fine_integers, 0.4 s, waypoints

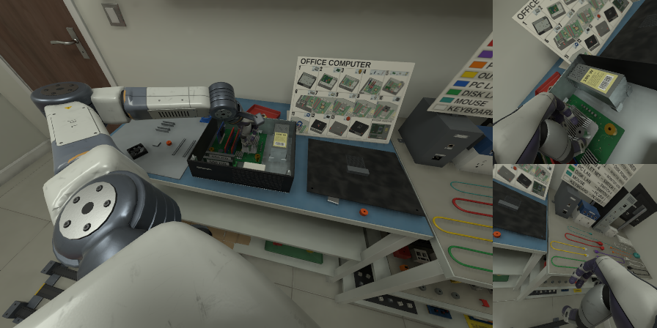R 423 -268 187, 0 0 -100, 100 0 0, 37, tips 15 20 124, 24 73 125, 6 73 125, -10 40 66, -22 39 60. L 467 405 76, 0 -1 -100, -98 -18 0, 13, tips 15 -27 124, 15 -67 125, 6 -43 74, -10 -40 66, -22 -39 60. Base. Head 45 48. Camera 105 56 507, 47 48 -74, 71 -70 0
42253,-26812,18651,-22203,-22208,51,3738,1453,2037,12397,2388,7257,12515,638,7292,12511,-991,4004,6596,-2159,3900,5963,46664,40534,7621,24059,-20088,42,1330,1521,-2685,12402,1546,-6690,12503,608,-4340,7431,-1001,-4021,6578,-2157,-3892,5984,0,0,0,7894,8372

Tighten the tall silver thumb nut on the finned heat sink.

42279,-26821,18636,-22199,-22207,49,3744,1463,2035,12398,2369,7277,12497,642,7307,12516,-999,4021,6546,-2133,3911,5928,46715,40503,7614,30385,-7606,85,1339,1558,-2733,12405,1529,-6705,12474,568,-4367,7385,-1010,-4037,6561,-2090,-3956,5911,-17,12,2,7873,8372
